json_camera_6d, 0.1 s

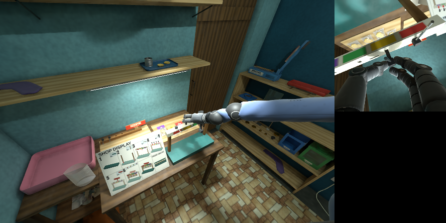R 145 58 890, -44 9 89, -89 -15 -42, 5, tips 0 -15 176, 15 17 178, -15 8 175. Base. Head -11 37. Camera 909, -1 -79 -61
{"arm": {"position": [0.145, 0.058, 0.890], "rotation": [-0.094, 0.984, -0.150, -0.894, -0.150, -0.423], "gripper": 0.005, "thumb": [0.000, -0.015, 0.176], "index": [0.015, 0.017, 0.178], "middle": [-0.015, 0.008, 0.175]}, "base": [0.000, 0.000, 0.000], "head": [-0.185, 0.654]}

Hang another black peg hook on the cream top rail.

{"arm": {"position": [0.145, 0.062, 0.893], "rotation": [-0.094, 0.984, -0.151, -0.894, -0.150, -0.423], "gripper": 0.000, "thumb": [0.000, -0.008, 0.173], "index": [0.015, 0.006, 0.174], "middle": [-0.015, 0.008, 0.175]}, "base": [0.000, 0.000, 0.000], "head": [-0.184, 0.654]}
